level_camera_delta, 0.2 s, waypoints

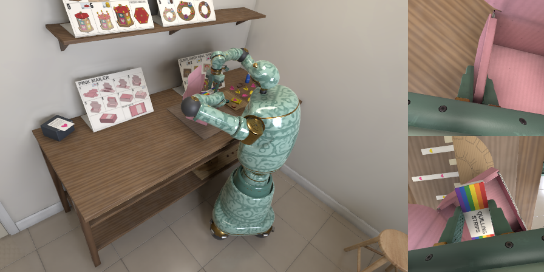R 161 780 1406, 1 100 1, 75 0 -66, 39. L 70 885 1228, -50 84 22, 38 -1 92, 9. Base. Camera 1819, 9 64 77, 99 -13 0

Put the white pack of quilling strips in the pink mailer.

R482530460499497500490 L500500500500500500491 B500500500
